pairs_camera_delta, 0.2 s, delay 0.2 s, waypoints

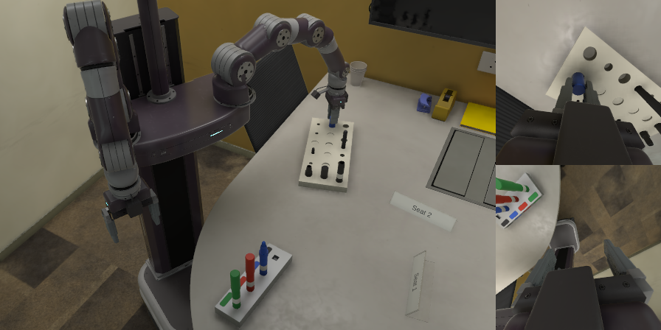R -269 148 1157, 1 76 65, -84 36 -40, 94. L 336 -185 1919, 1 75 66, 17 65 -74, 24. Base. Camera 1184, -1 -76 -65

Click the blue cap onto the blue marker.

R: position x=+0 y=+0 z=+0 rotation rx=+0.0 ry=+0.0 rz=+0.0 | L: position x=+1 y=-33 z=-48 rotation rx=+0.1 ry=+4.2 rz=+3.6 grip=-24 | base forward=+0 left=+0 turn_left=+0.0
